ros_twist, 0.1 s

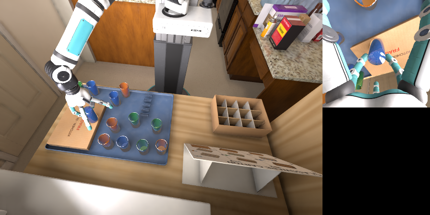R 637 -364 923, 2 5 -100, 21 -98 -4, 158, tips 0 -118 127, 111 -36 129, 20 26 152, -69 95 129, -28 -9 153. Base. Camera 986 47 1552, -56 -6 -83, -14 99 2

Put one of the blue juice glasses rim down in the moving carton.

twist: {linear: {x: 0.000, y: -0.001, z: 0.050}, angular: {x: 0.00, y: 0.00, z: 0.00}}
gripper: {position: 0.158}
thumb: {thumb_x: 0.000, thumb_y: 0.000, thumb_z: 0.000}
index: {index_x: 0.000, index_y: 0.000, index_z: 0.000}
middle: {middle_x: 0.000, middle_y: 0.000, middle_z: 0.000}
ring: {ring_x: 0.000, ring_y: 0.000, ring_z: 0.000}
little: {little_x: 0.000, little_y: 0.000, little_z: 0.000}
cmd_vel: {linear: {x: 0.000, y: 0.000}, angular: {z: 0.00}}
